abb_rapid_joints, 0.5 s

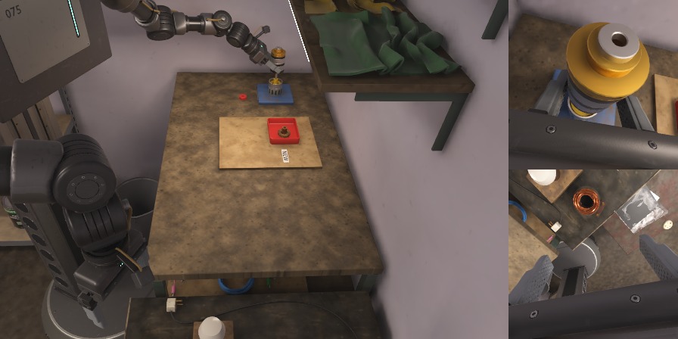R joints 102 41 -116 96 -71 7 145, 539 -332 285, 0 0 -100, 0 -100 0, 110. L joints -17 45 41 68 -36 -15 -136, 377 816 142, 69 37 -63, 47 -88 0, 58. Torso joints 945. Base. Camera 880 -578 929, -28 68 -68, 91 42 4
T_ROB_R: MoveAbsJ [102.0,40.5,-115.9,96.5,-71.1,7.1,145.0], vmax, fine, tool0;
T_ROB_R: g_MoveTo 110.0;
T_ROB_L: MoveAbsJ [-17.4,45.5,40.7,67.8,-36.1,-15.1,-135.5], vmax, fine, tool0;
T_ROB_L: g_MoveTo 57.5;
Set_torso [945.1];
Set_base [0.0,0.0,0.0];

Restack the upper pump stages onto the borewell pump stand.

T_ROB_R: MoveAbsJ [102.0,40.7,-115.9,96.6,-71.0,7.0,144.9], vmax, fine, tool0;
T_ROB_L: MoveAbsJ [-15.8,44.5,37.7,63.5,-32.9,-12.1,-138.3], vmax, fine, tool0;
T_ROB_L: g_MoveTo 47.6;
